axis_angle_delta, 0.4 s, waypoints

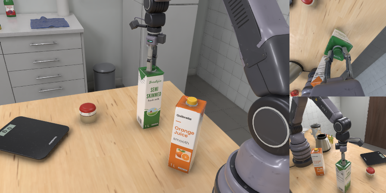R 478 78 1142, 0 0 -100, 76 -65 0, 26. Camera -237 324 1461, 82 -26 -51, -27 -96 5

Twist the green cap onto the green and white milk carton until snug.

position: -0.3 0.0 -1.2; rotation: -0.07 0.08 -0.99 5.0; gripper: 0.0
